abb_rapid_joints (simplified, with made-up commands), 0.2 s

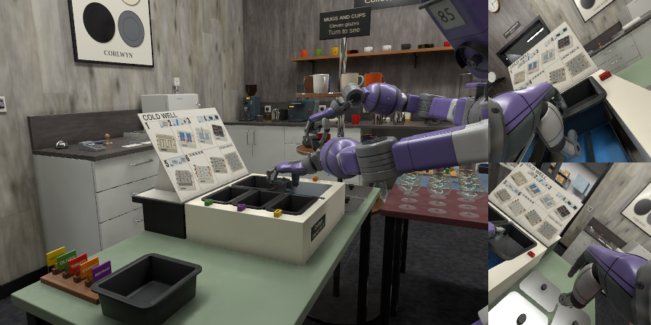R joints 124 80 -84 100 71 -58 30, 569 -420 242, 17 -2 -98, 98 -8 17, 22, tips 15 21 124, 15 73 126, 7 44 74, -10 40 66. L joints 103 -10 -91 59 14 -64 85, 665 -180 99, 41 -7 -91, -91 5 -42, 28, tips 16 -17 107, 16 -77 108, 7 -44 72, -10 -41 64. Torso joints 392. Base. Camera 420 963 426, 30 -93 -19, -95 -30 -2
T_ROB_R: MoveAbsJ [123.8,79.8,-83.8,100.0,70.8,-58.2,29.8], v10, fine, tool0;
T_ROB_R: g_MoveTo 22.1;
T_ROB_R: Set_thumb [15.0,21.2,124.5];
T_ROB_R: Set_index [15.2,72.9,125.6];
T_ROB_R: Set_middle [6.7,43.8,74.1];
T_ROB_R: Set_ring [-10.0,40.2,65.8];
T_ROB_L: MoveAbsJ [103.4,-9.6,-90.5,58.9,14.2,-63.9,85.5], v10, fine, tool0;
T_ROB_L: g_MoveTo 28.2;
T_ROB_L: Set_thumb [15.9,-17.2,107.3];
T_ROB_L: Set_index [16.0,-76.9,107.8];
T_ROB_L: Set_middle [6.7,-43.9,72.1];
T_ROB_L: Set_ring [-9.9,-41.2,64.1];
Set_torso [391.5];
Set_base [0.0,0.0,0.0];

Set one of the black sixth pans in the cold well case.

T_ROB_R: Set_thumb [15.2,21.2,124.8];
T_ROB_R: Set_index [15.4,73.0,125.7];
T_ROB_R: Set_middle [6.7,43.8,74.2];
T_ROB_R: Set_ring [-10.0,40.5,66.2];
T_ROB_L: MoveAbsJ [103.4,-9.6,-90.6,58.7,14.2,-63.8,85.5], v10, fine, tool0;
T_ROB_L: g_MoveTo 28.9;
T_ROB_L: Set_thumb [15.7,-16.4,107.3];
T_ROB_L: Set_index [15.8,-77.4,107.8];
T_ROB_L: Set_middle [5.6,-43.9,75.0];
T_ROB_L: Set_ring [-9.9,-40.1,65.6];
